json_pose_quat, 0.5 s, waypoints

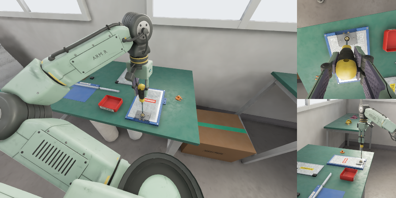R 557 128 217, 0 0 -100, 18 98 0, 31. Base. Head 13 47. Camera 234 18 530, 67 16 -73, 23 -97 0
{"arm": {"position": [0.557, 0.128, 0.217], "rotation": [0.001, -0.092, -0.996, 0.002], "gripper": 0.031}, "base": [0.000, 0.000, 0.000], "head": [0.231, 0.818]}

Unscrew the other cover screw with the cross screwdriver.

{"arm": {"position": [0.557, 0.141, 0.217], "rotation": [0.001, -0.616, -0.788, -0.001], "gripper": 0.022}}
